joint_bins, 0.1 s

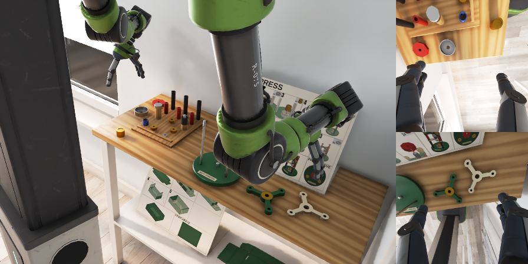R joints 0 12 83 40 -98 88, 529 -146 170, 0 0 -100, 13 -99 0, 126, tips 0 -75 146, 12 74 147, -12 74 147. L joints 41 33 51 -27 -114 -45, 440 594 169, 0 0 -100, -100 0 0, 126, tips 0 75 145, 12 -74 147, -12 -74 147. Torso joints 841. Base. Camera -240 -520 770, 59 59 -55, 74 -67 7

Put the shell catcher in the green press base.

128 128 129 128 128 128 255 128 128 128 128 128 128 128 128 128 128 127 130 128 127 128 255 128 128 128 128 128 128 128 128 128 128 120 143 118
